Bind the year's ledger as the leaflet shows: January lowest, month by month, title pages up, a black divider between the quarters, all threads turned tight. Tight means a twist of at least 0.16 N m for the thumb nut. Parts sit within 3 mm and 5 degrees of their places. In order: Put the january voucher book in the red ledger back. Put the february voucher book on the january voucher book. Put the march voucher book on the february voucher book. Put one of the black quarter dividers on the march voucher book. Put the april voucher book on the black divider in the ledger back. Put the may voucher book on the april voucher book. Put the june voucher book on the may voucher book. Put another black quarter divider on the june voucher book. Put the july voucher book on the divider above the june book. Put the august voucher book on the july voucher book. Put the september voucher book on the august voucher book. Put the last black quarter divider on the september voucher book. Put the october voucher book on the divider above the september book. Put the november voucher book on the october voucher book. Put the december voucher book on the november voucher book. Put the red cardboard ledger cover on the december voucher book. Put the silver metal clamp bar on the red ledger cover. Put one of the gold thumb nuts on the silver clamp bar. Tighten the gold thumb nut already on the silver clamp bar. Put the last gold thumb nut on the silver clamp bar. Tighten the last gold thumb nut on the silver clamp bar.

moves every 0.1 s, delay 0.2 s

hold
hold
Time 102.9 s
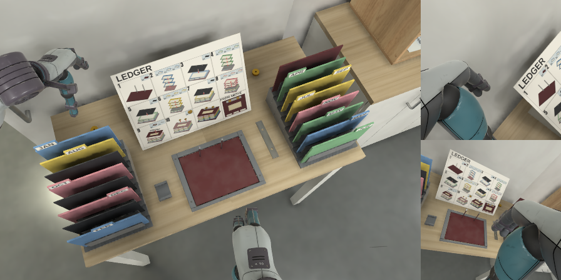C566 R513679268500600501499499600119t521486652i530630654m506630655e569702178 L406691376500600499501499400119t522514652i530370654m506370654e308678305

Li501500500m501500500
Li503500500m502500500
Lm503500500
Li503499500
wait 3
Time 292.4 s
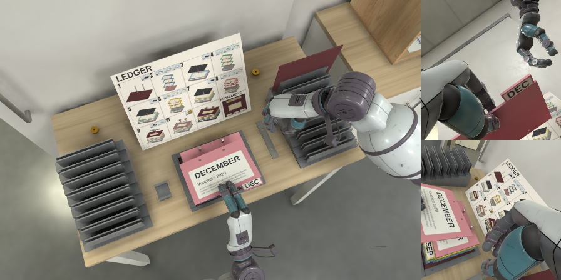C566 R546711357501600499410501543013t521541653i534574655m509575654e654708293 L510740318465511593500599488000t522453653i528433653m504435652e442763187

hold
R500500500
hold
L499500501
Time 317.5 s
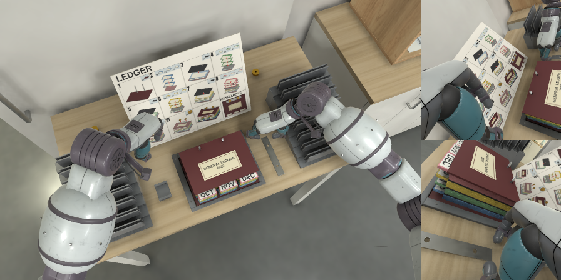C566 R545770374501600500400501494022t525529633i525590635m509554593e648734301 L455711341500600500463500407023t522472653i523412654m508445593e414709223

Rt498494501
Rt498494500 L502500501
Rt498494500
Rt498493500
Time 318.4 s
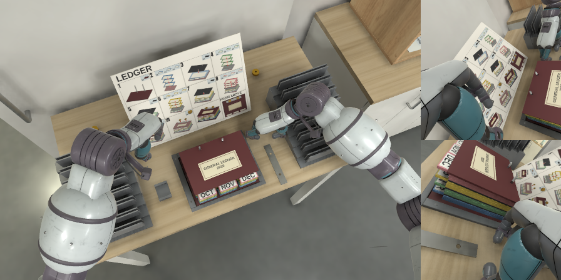C566 R545771374501600500400501494024t524528633i525590635m509554593e648734301 L455711341500600500463500407023t522472653i523412654m508445593e414709223

R509490494500503501500t494476514i498507515
R512492492500504501500t495476509i499510511
R513495491500505500500t494478503i500507505e519496493
R513497491499506500500t498477499i500512501
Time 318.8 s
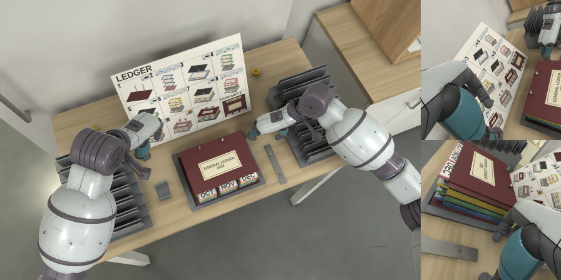C566 R545767371500600500400500497042t521516649i521602652m509554593e650734300 L455711341500600500463500407023t522472653i523412654m508445593e414709223

R513499491499506501500t501477497i500512500
R512501490500505501500t502474496i500513500
R511502491500505502500t499473496i500511500
R512501491500505501500t501472495i500510499
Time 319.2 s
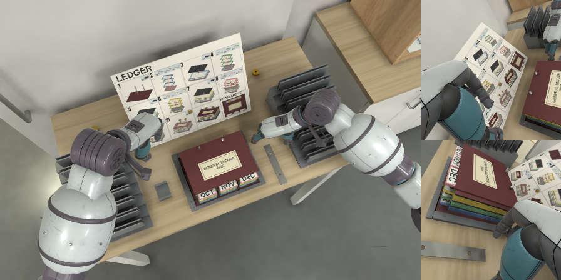C566 R549766366500600500400500506062t521504652i521619654m509554593e658733297 L455711341500600500463500407023t522472653i523412654m508445593e414709223

R513501490499505501500t502470493i500507499
R514499490499505501500t501470491
R514499490500505501500t499470490
R514500491500505500500t495474491
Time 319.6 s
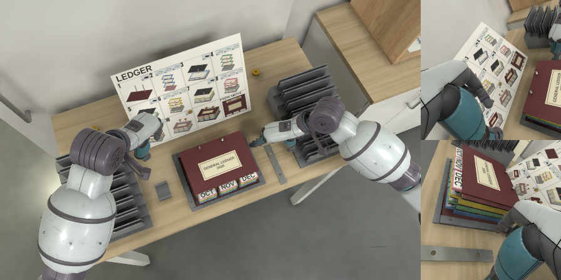C566 R550766363499600500401499512074t526497654i521628653m509554593e662734295 L455711341500600500463500407023t522472653i523412654m508445593e414709223

R515501491500505500500t496474491
R514502491500505500500t493474491
R514501490500505500500t493473490
R513500490500504500500t495485494
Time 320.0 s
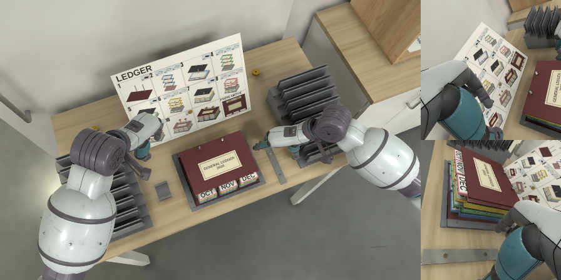C566 R554765358499600500402499520085t528486652i521629652m509554593e670734290 L455711341500600500463500407023t522472653i523412654m508445593e414709223

R510499489500504500500t498495498
R510500488500505500500
R509499488500505500500t500495498
R509499488499505500500
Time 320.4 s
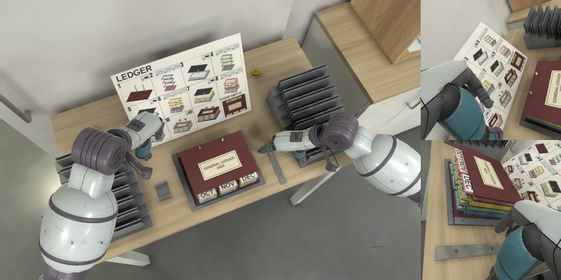C566 R557765354498600501403498526086t520486652i521629652m509554593e674733288 L456711342500600500463500407023t522472653i523412654m508445593e414709223

R507497488500505501500t500502501
R506499489500505501500t500506502e514494492
R506499489500505500500t500506502
R506498489500505500500
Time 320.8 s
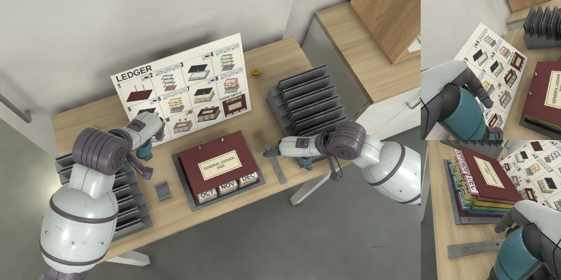C566 R561764349498600501406498533089t521482650i521629652m509554593e681731283 L456711342500600500463500407023t522472653i523412654m508445593e414709223

R506499489500505500500t500502501
R506501490499504501500
R505503491499504501500 L500500500
R504505495500503500500
